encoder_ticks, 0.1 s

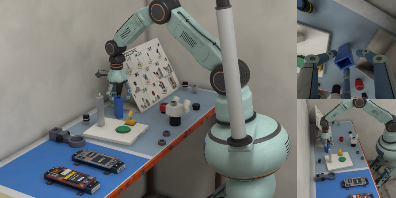R joints 20 38 84 4 48 87, 517 -199 852, 0 -1 -100, -33 -95 1, 55, tips 0 -35 147, 31 18 147, -31 18 147. Torso joints 236. Base. Camera -305 1759 1683, 30 -88 -37, -95 -32 -1
2277,2485,3008,2093,2595,3033,55,0,-35,147,31,18,147,-31,18,147,236,0,0,2048

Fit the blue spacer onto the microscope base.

2277,2497,3009,2096,2582,3030,56,0,-36,147,31,18,147,-32,18,147,236,0,0,2048
